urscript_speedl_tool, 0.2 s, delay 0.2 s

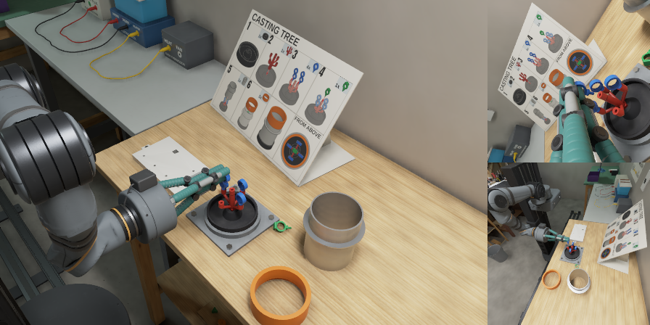R -40 570 617, 74 7 67, 62 29 -73, 4. Base. Camera 1575, 0 66 75, 100 -1 0

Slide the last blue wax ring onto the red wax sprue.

speedl(in_tool([-0.042, 0.021, -0.003, -0.02, 0.04, 0.13]), a=5)
rq_move(255)
set_base([0.000, 0.000, 0.00])
